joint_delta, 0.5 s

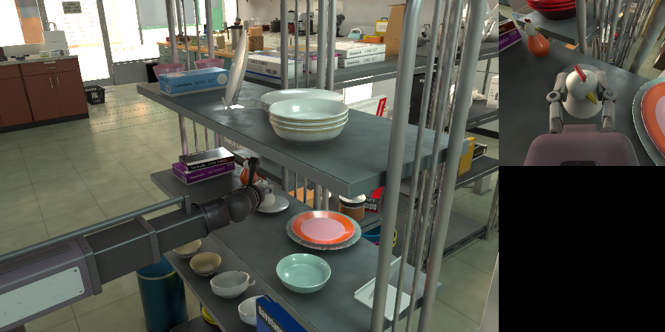R joints -48 104 98 69 -34 108, 538 697 100, 17 97 -20, 99 -17 0, 31. Torso joints 510. Camera 732 -303 599, -21 90 -39, 98 21 -4

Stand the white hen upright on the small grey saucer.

R467533533392497594469
